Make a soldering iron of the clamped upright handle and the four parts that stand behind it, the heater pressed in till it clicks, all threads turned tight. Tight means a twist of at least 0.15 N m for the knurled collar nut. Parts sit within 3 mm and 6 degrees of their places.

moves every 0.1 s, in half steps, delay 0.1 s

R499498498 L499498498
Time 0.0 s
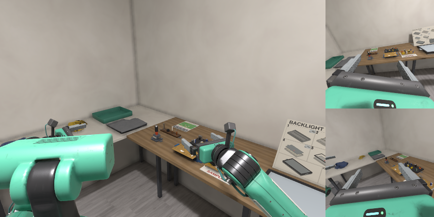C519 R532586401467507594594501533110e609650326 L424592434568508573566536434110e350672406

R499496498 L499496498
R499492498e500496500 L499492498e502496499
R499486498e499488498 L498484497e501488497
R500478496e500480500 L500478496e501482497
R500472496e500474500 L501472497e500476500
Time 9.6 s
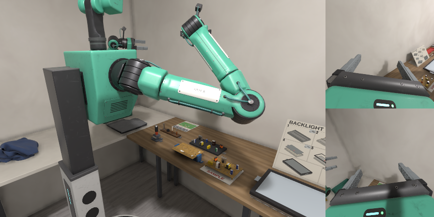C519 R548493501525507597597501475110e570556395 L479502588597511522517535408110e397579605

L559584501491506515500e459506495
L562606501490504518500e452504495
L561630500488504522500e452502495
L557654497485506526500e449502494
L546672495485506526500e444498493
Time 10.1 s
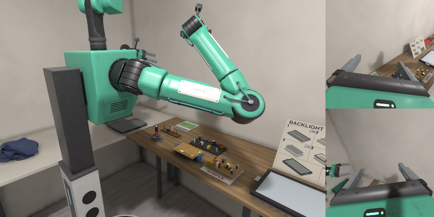C519 R548493501525507597597501475110e570556395 L495528589594529517508528404110e385580604

L529688489484504527500e441496492
L507700484483504529500e443494491
L487702480485504528500e444492490
L469696477484502527500e447488491
L454680475485502526500e453488492
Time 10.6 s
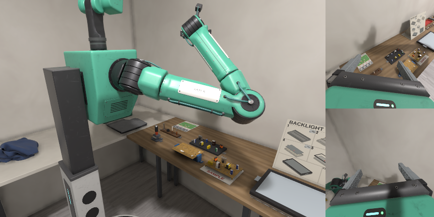C519 R548493501525507597597501475110e570556395 L502580587584554507499515401110e370579602

L445658473486502523500e461488494
L443634472488502519500e466488495
L445604476491502515500e472490494
L455576481493502511500e481492496
L471544487495500508500e492496498
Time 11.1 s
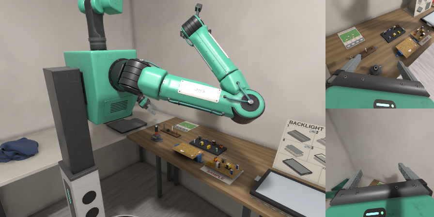C519 R548493501525507597597501475110e570556395 L488621580572569499496502400110e358576600

L486518492
L496502498
hold
hold
hold
L499498498
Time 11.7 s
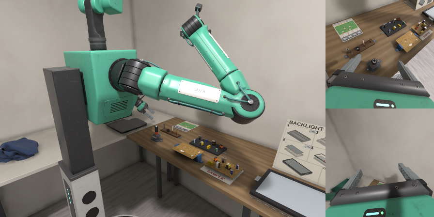C519 R548493501525507597597501475110e570556395 L484628579570572497496500400110e357575599

hold
L498496497
hold
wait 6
L509508506500500500460
L518520514500500500460
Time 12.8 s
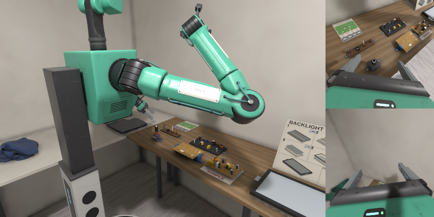C519 R548493501525507597597501475110e570556395 L484627579570572497496500400109e357575599

L532532525500500500460
L543542535500500500460
L553552543500500500463
L557556547501500497500
L561558549e565526502
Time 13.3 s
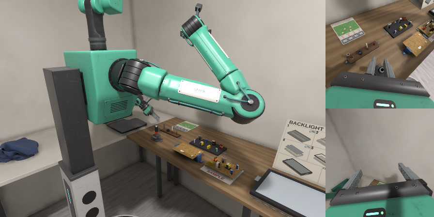C519 R548493501525507597597501475110e570556395 L496639589570571497496500400023e366582599

L560558547
L559556546
L556554541499500498500
L543542532
L530532521502500499500
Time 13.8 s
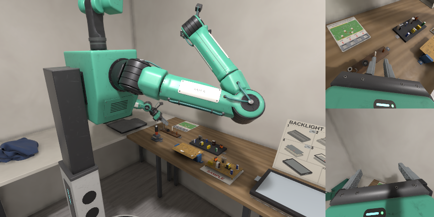C519 R548493501525507597597501475110e570556395 L513655602571570497496499400023e384588599

L519522512
L511512503
L504504500
L500500500
hold
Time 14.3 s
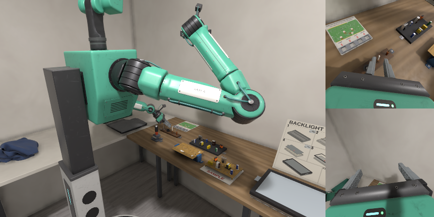C519 R548493501525507597597501475110e570556395 L517659604571570497496500400023e391591598

hold
hold
L504506500
L512516497
L520524497
L521526499
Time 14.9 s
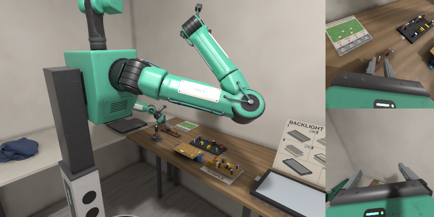C519 R548493501525507597597501475110e570556395 L519662604571570497496500400023e393592597

L518522498
L513518499
L509512499
L504506500
L502500499
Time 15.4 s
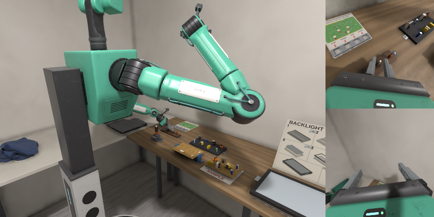C519 R548493501525507597597501475110e570556395 L524668604571570497496500400023e399594595

hold
hold
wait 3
L496498500
hold
hold
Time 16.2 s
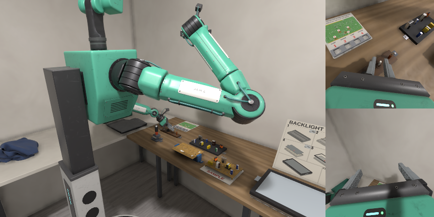C519 R548493501525507597597501475110e570556395 L524668605571570498497500400023e399595595

hold
L499498498500500500477
hold
hold
hold
hold
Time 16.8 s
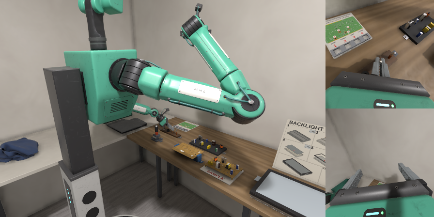C519 R548493501525507597597501475110e570556395 L524668605571570497497500400004e399595595

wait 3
L497490499
L497480499
L497468499
L495458496
L483450487
L465448477e457480515
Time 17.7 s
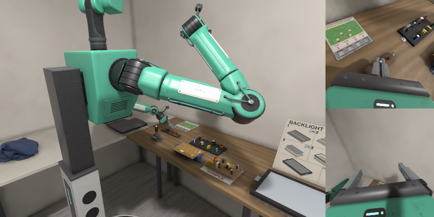C519 R548493501525507597597501475110e570556395 L523661604571570498497500400004e397593596

L448444466e443478514
L437442459
L432444455
L431448454
L431454454
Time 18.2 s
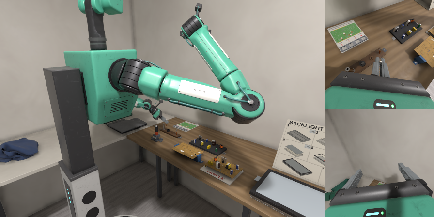C519 R547493501525507597597501475110e570556395 L509647595571570498496500400004e380588599

L436464458
L447478465e457480499
L459490472
L474496481
L484500489
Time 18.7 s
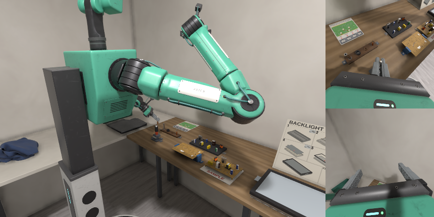C519 R548493501525507597597501475110e570556395 L494639585571570497496500400004e365583599

L491502494
hold
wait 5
L497500499500498500500
L497504499
L499504498
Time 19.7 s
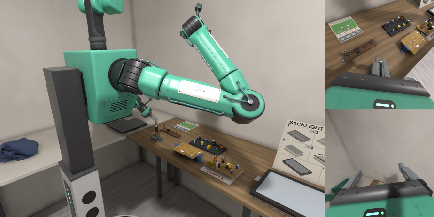C519 R548493501525507597597501475110e570556395 L492639583571571497496500400004e363583598

L499502498
L499502498
L497504499
L497506499
L499506498
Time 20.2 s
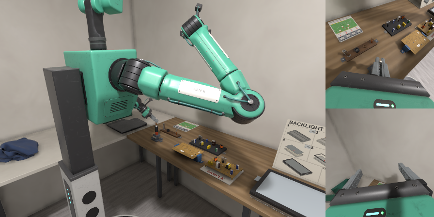C519 R548493501525507597597501475110e570556395 L492641583571571498497500400004e363583597

hold
hold
hold
L497502499
L497508499
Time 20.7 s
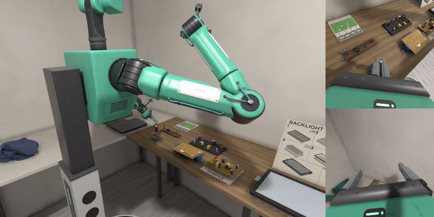C519 R548493501525507597597501475110e570556395 L492642583571571498497500400004e363584597

L497510499
L499510498
L499510498
L497516499
L497520499
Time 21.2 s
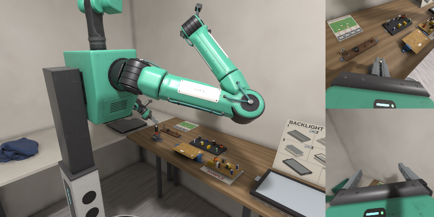C519 R547492500525507597597501475110e570556395 L492643583572570498497500400004e364585597

L497524499
L497528499
L497530499
hold
hold
L497524499
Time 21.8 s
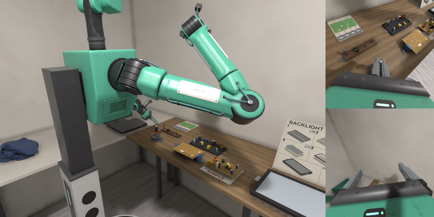C519 R547493500525507597597501475110e570556395 L492644583572569498497500400004e363585596

L497518499
L497512499
L497504499
L497500499
L497496499
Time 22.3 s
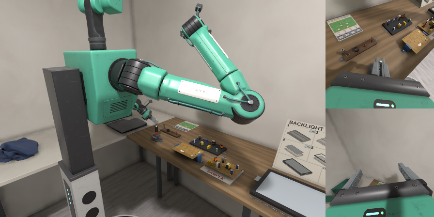C519 R548493501525507597597501475110e570556395 L492644583571570497497500400004e363585596

R496498498
L497494499
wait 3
L497494499500500500523
hold
hold
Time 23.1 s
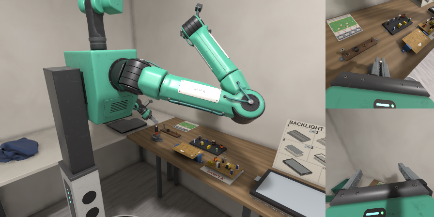C519 R548493501525507597597501475110e570556395 L492643583571570497497500400014e364585597

hold
hold
hold
hold
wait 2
L506486499
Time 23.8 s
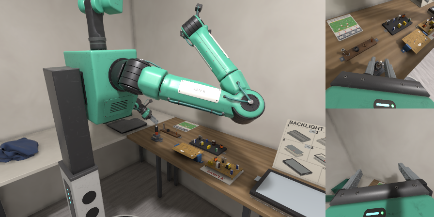C519 R548493501525507597597501475110e570556395 L492643583571571497497500400027e363585597

L516472499500502500500e519492512
L533460503500504500500e533488519
L548456505500508500500
L564466512500510500500
L572486521502510499500
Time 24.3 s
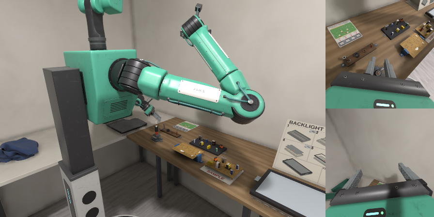C519 R548493501525507597597501475110e570556395 L499635584571570495493499400027e370583600

L574514527502512499500
L570540529499512498500
L560560528499512498500
L549572526500512500500
L535576523500510500500
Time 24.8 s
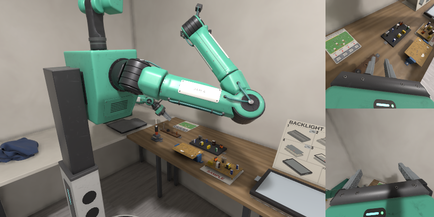C519 R548493501525507597597501475110e570556395 L519642592571570487483499402027e389585601

L525574517502508499500
L514564510502506499500
L508548505
L501532502
L499518498
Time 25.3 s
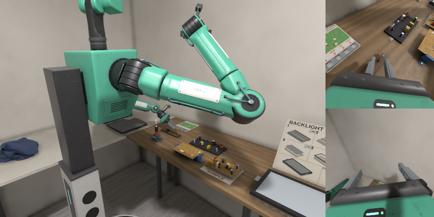C519 R548493501525507597597501475110e570556395 L526660596570569482476500403027e400592597

hold
L497500499
hold
hold
L506506499
L514516496
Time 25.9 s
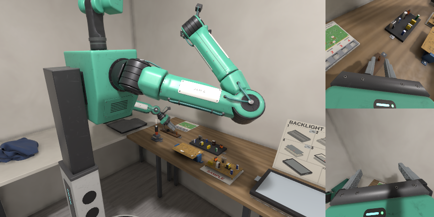C519 R548493501525507597597501475110e570556394 L526663596570570483476500403027e401593596

L519522493
L521526492
L517522494
L512516497
L508512497
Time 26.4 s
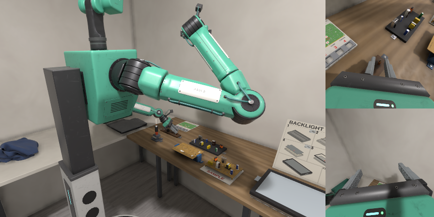C519 R548493501525507597597501475110e570556395 L531669595570570483476500403027e408596592

L503508498
hold
L499498498
hold
hold
L499498498500500500473
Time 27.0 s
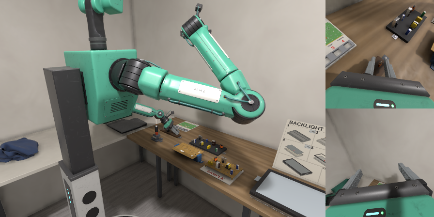C519 R548493501525507597597501475110e570556395 L532671595570570483476500403027e410597591

hold
hold
hold
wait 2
L497490499
L497480499
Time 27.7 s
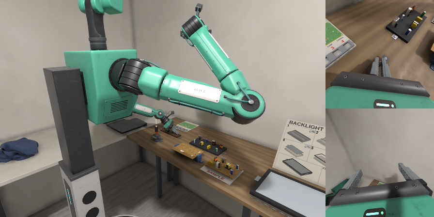C519 R548493501525507597597501475110e570556394 L533671595570570483476500403008e410597591

L497466499
L496456500
L486444497500498500500
L474432493500496500500
L459424490500492500500
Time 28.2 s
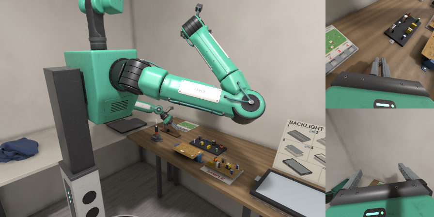C519 R548493501525507597597501475110e570556395 L531660594570570484478500403008e406593595

L448420485499490498500
L440424483499488498500
L435428482500488500500e430474516
L428436479498488501500e429474511
L424442477498488501500e425478504
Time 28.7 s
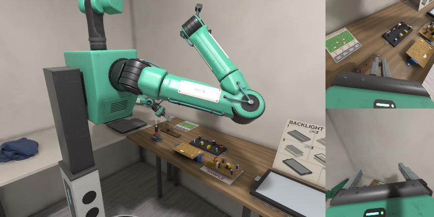C519 R548493501525507597597501475110e570556394 L515640590571570491488500401008e388586601

L421452476500488500500e426480499
L424464477500490500500e430480497
L435478479e443480496
L450492484500498500500e457484496
L468500490
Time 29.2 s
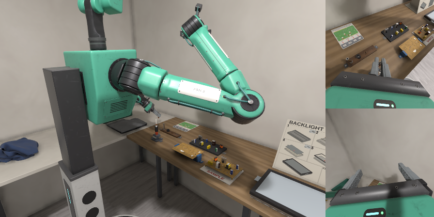C519 R547493501525507597597501475110e570556395 L496630584571570497496500400008e368580601

L481502493
L491500496
hold
hold
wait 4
L497502499
